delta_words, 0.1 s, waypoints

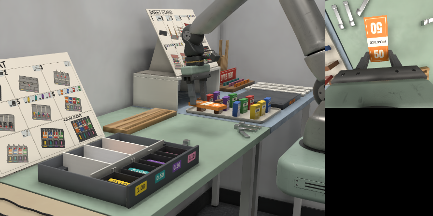R 132 313 1507, 12 99 -10, -63 0 -78, 55. Base. Camera 415, 0 22 97, 100 -2 0

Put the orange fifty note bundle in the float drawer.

R left 1 up 1 away 1 tipaway 0 close 10 B500520500
